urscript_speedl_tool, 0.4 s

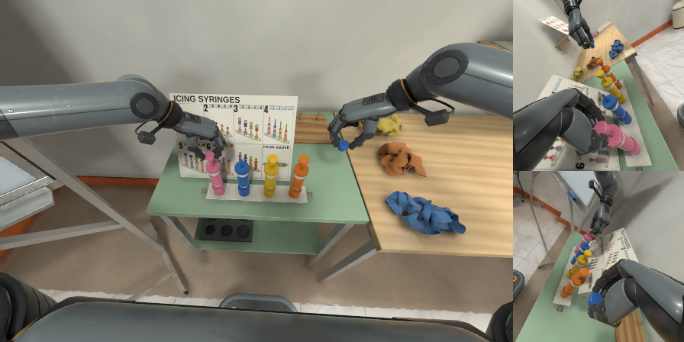R 230 345 364, 0 100 0, -92 0 38, 21, tips 17 28 123, 25 66 125, 6 65 124, -14 43 57. L -135 399 374, 1 100 1, -95 1 -30, 20, tips 16 -28 123, 25 -65 124, 6 -64 124, -14 -43 56. Base. Camera 599, 0 79 62, 100 0 0

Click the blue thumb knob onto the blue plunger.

speedl(in_tool([0.000, 0.000, 0.000, 0.00, 0.00, 0.00]), a=5) # right
rq_move(239) # right
set_thumb([0.000, 0.000, 0.000]) # right
set_index([0.000, 0.000, 0.000]) # right
set_middle([0.000, 0.000, 0.000]) # right
set_ring([0.000, 0.000, 0.000]) # right
speedl(in_tool([0.000, 0.000, 0.012, 0.00, 0.01, 0.00]), a=5) # left
rq_move(242) # left
set_thumb([0.004, -0.021, -0.013]) # left
set_index([0.000, 0.010, -0.005]) # left
set_middle([0.000, 0.009, -0.006]) # left
set_ring([0.000, 0.000, 0.000]) # left
set_base([0.000, 0.000, 0.000])
